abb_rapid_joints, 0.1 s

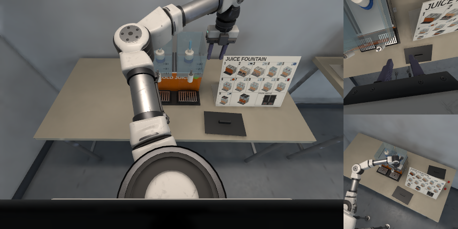R joints -21 103 85 80 78 97 121, 788 -195 343, 0 0 -100, -1 -100 0, 44. Torso joints 669. Base. Head 0 58. Camera 239 0 726, 53 0 -85, 0 -100 0
MoveAbsJ [-21.5,102.9,84.5,79.9,78.3,97.5,120.9], vmax, fine, tool0;
g_MoveTo 43.5;
Set_torso [668.6];
Set_base [0.0,0.0,0.0];
Set_head [0.0,58.0];

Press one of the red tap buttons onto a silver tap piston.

MoveAbsJ [-21.4,102.8,84.6,79.7,78.3,97.5,121.0], vmax, fine, tool0;
Set_base [1.2,-1.3,0.0];
Set_head [0.0,57.9];
